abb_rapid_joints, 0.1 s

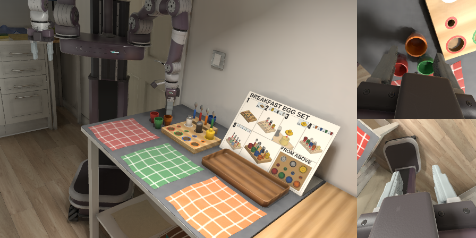R joints 8 -4 33 119 1 31 -8, 327 -222 1116, 0 1 -100, 0 -100 -1, 55. L joints 38 50 22 115 4 -7 50, 284 367 894, -1 1 -100, 100 4 -1, 65. Torso joints 851. Base. Camera 1655 275 1474, -90 10 -42, 6 99 11
T_ROB_R: MoveAbsJ [7.5,-3.8,33.5,119.0,0.8,31.3,-8.4], vmax, fine, tool0;
T_ROB_R: g_MoveTo 55.2;
T_ROB_L: MoveAbsJ [38.2,50.1,22.3,114.6,3.7,-7.0,50.4], vmax, fine, tool0;
T_ROB_L: g_MoveTo 65.1;
Set_torso [850.9];
Set_base [0.0,0.0,0.0];

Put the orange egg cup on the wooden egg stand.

T_ROB_R: MoveAbsJ [7.6,-3.8,33.5,119.1,0.8,31.3,-8.5], vmax, fine, tool0;
T_ROB_L: MoveAbsJ [38.3,51.0,22.6,113.9,3.1,-7.5,50.9], vmax, fine, tool0;
Set_base [0.0,0.1,0.0];
